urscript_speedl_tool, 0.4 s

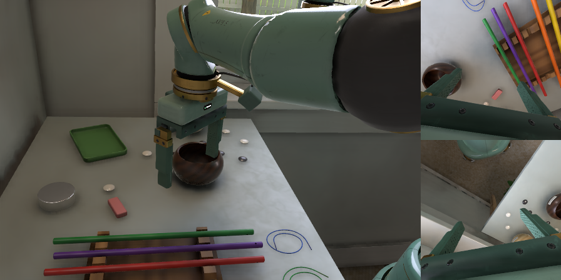R 237 233 794, 0 100 0, -59 0 -81, 110. L -7 306 481, 0 100 0, -59 0 -81, 110. Camera 437, 4 48 88, 100 -8 0

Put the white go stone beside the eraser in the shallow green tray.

speedl(in_tool([0.000, -0.032, 0.006, 0.00, 0.00, 0.00]), a=5) # right
rq_move(0) # right
speedl(in_tool([-0.026, 0.001, 0.011, 0.00, 0.00, 0.00]), a=5) # left
rq_move(93) # left
